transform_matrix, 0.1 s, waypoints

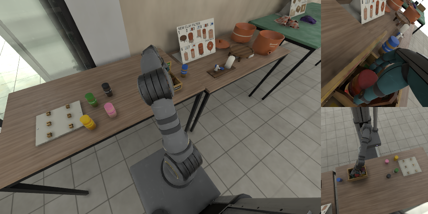R 554 -206 94, 17 7 -98, 9 -99 -6, 54, tips 14 0 106, 20 65 106, 7 68 105. Base. Camera 4 121 595, 52 -30 -80, -50 -86 0
matrix: 0.981 0.091 0.170 0.554 0.079 -0.994 0.075 -0.206 0.176 -0.060 -0.983 0.094; gripper: 0.054; thumb: 0.014 0.000 0.106; index: 0.020 0.065 0.106; middle: 0.007 0.068 0.105
base: 0.000 0.000 0.000

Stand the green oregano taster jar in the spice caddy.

matrix: 0.981 0.091 0.170 0.554 0.079 -0.994 0.075 -0.205 0.176 -0.060 -0.983 0.119; gripper: 0.072; thumb: 0.013 -0.007 0.105; index: 0.019 0.078 0.106; middle: 0.004 0.077 0.106
base: 0.000 -0.001 0.000
